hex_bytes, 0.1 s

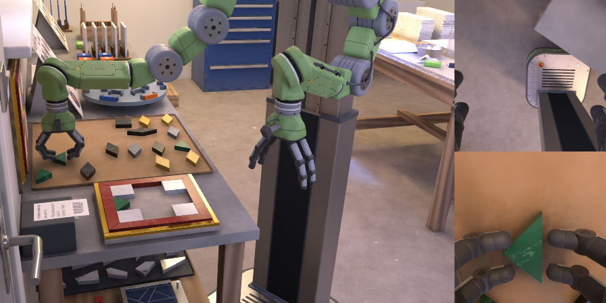R -454 668 1437, 1 100 0, 96 -1 27, 30, tips 18 -23 130, 18 23 130, -18 23 130, -18 -23 130. L 155 544 1153, 0 100 0, -76 0 65, 126, tips 18 74 147, 18 -74 147, -18 -74 147, -18 74 147. Base. Camera 682, 2 40 92, 100 -5 0

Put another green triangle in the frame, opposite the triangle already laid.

7FA7FF804800800800C6E80081F8008007DB7FF8007E57FE8008227FF800800800800800800000800800800800800800800800800800800800800800800
